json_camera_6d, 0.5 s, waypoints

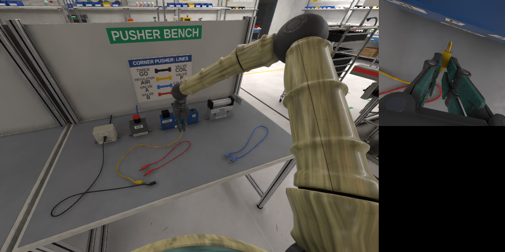R -49 7 863, -1 78 63, 94 -20 26, 12. Base. Camera 1427, 0 -78 -63
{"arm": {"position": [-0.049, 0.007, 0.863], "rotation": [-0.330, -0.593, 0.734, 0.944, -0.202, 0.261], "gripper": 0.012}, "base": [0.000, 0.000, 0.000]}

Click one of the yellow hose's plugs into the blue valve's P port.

{"arm": {"position": [-0.051, 0.005, 0.873], "rotation": [-0.332, -0.597, 0.730, 0.943, -0.208, 0.259], "gripper": 0.000}, "base": [0.000, 0.000, 0.000]}
